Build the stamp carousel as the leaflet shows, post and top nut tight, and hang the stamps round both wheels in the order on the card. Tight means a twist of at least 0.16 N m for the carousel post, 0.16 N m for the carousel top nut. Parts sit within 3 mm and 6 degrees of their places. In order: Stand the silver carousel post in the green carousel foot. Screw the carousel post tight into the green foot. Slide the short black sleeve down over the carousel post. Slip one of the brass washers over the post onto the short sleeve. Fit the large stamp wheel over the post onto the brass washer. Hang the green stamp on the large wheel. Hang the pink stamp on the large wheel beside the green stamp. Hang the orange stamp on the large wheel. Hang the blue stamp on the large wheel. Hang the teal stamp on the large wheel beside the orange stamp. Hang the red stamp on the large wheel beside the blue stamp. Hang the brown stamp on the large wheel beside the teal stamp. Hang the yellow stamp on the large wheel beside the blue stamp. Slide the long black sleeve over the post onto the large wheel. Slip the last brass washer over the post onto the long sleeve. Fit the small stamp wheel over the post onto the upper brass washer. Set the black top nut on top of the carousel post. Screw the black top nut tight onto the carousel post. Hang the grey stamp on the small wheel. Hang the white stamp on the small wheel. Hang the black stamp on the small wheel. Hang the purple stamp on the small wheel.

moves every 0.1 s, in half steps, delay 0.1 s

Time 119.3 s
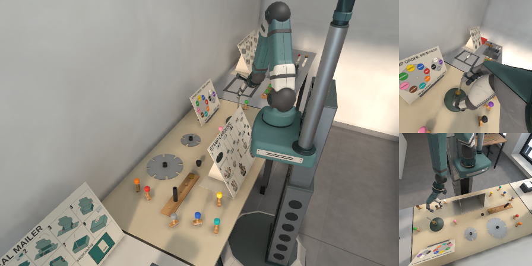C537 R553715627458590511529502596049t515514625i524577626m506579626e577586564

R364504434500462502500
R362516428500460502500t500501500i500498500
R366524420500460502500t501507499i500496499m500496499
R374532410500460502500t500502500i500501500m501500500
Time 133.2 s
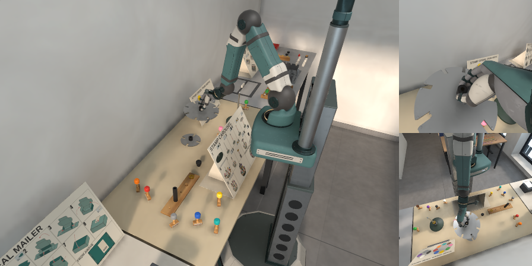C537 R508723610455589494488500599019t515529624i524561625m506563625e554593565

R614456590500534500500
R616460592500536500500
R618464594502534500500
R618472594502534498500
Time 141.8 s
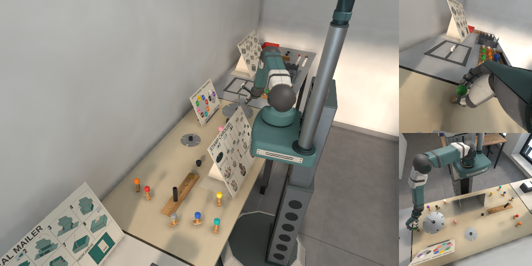C537 R582768694460588526555500583027t515525625i524566626m506568625e589649608

Rt500505500i500494500m500495500
Rt500505500i500494500m500495500
Rt500499500i500499500m500495500
Rt500504499i500497499m500499499
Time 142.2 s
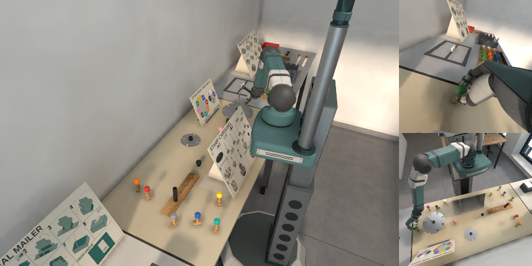C537 R582768694460588526556500583022t515526625i524563626m506563626e589649608

Rt501509497i499495498m500498498
Rt501512497i499495498m500498498
hold
Ri499494499m500496499
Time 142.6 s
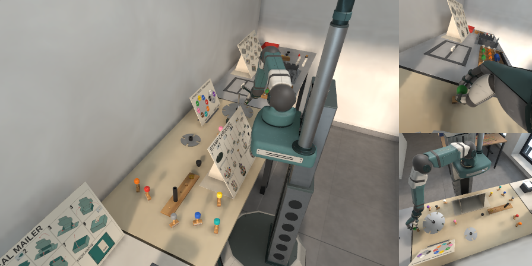C537 R582768694460588526556500583020t515528624i524563626m506564625e589649608

R500500500
Ri499493498
Rt501511498
hold
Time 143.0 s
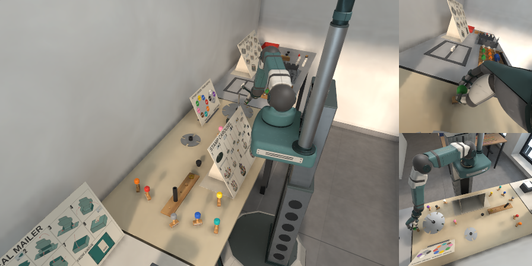C537 R582768694460588526556500583020t515528624i524562626m507564625e589649608

Rt501512497m500496498
R500498500
R500492500
R500482500
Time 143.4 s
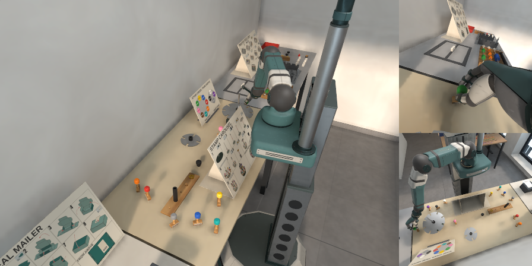C537 R582768694460588526556500583020t515528624i524562626m507564625e589648608

R502464498
R506446492
R516428476500502500500
R526416456500504500500
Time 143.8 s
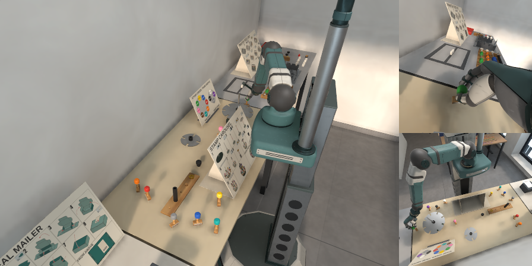C537 R584758692461588527556500583020t515528624i524562626m507564625e589638606

R532410430500506500500
R534412406500508500500
R530418388500508500500
R524430378498506500500
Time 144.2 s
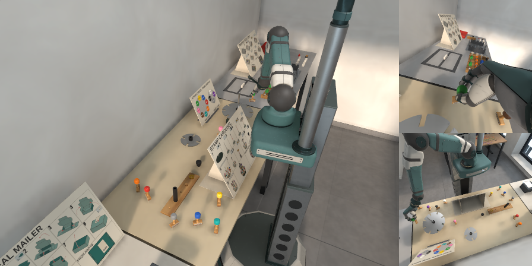C537 R591740675462588530560499580020t515528624i524562626m507564625e593616596

R514444370498506500500
R506456364
R496478362498502500500
R486502366
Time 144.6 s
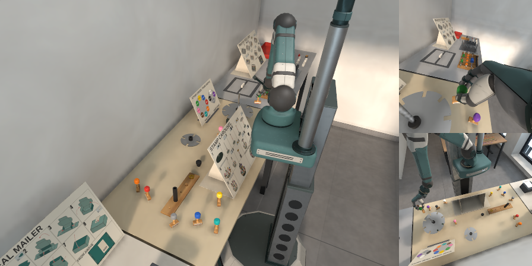C537 R593730648463588531563499578020t515528624i524562626m507564625e594601584

R474538386498496500500
R464566408498494500500
R460588440498492500500
R462590466498492500500
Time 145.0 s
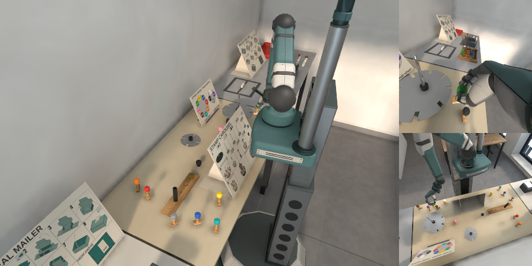C537 R587742628462588529560500580020t515528624i524562626m507564625e592609591

R472574486500492500500t502511497
R480550496
R490524500
hold
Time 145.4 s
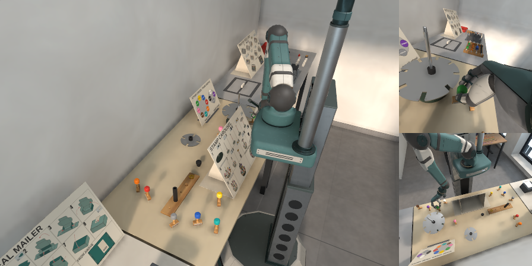C537 R582753627461588527557500582020t515528624i524562626m507564625e590621599

R500500500500500500500
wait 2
R494504506498498500500
R488510512498494498500
R482514522498492498500
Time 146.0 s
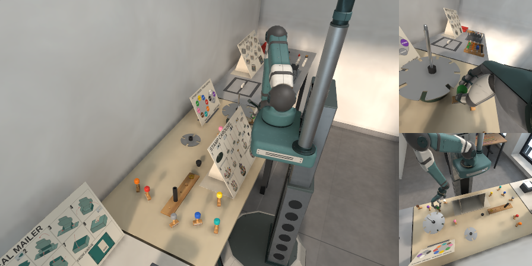C537 R582754627461588526556500583020t515528624i524562626m507564625e589622599

R476514528498492498500
R476508530498492498500
R478502528500492498500
R480498526500494500500
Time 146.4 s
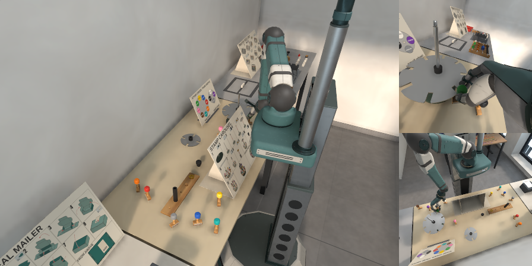C537 R577756633461589523551500586020t515528624i524562626m507564625e586623600

R480498522500496500500
R478500512500496500500
R474500498500494500500
R466500488500492500500
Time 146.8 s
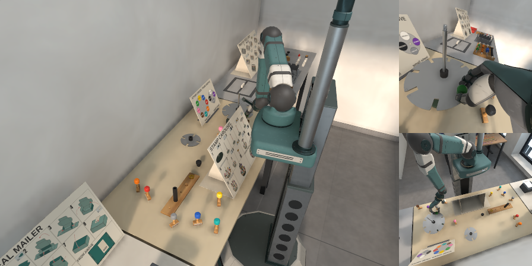C537 R573756636460589521548500588020t515528624i524562626m507564625e583622600

R460500486502490500500
R462504488502490500500
R470508492500492500500
R482508496
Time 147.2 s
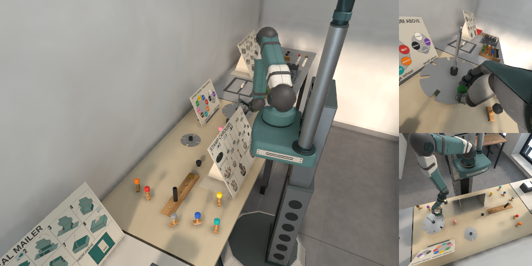C537 R566756634459589519542500591020t516528624i524562626m507563625e578623600

R492508498
hold
hold
hold
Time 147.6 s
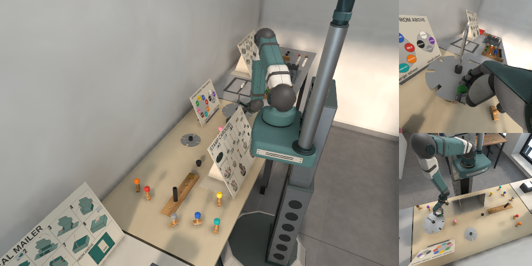C537 R564758633458589519541500591020t516528624i524562626m507564625e577624600

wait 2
Rt501506499i499496499m500498500
Rt500501500i500499500m500499500
Rt500498500i500502500m500502500
Rt500496500i500504500m500504500
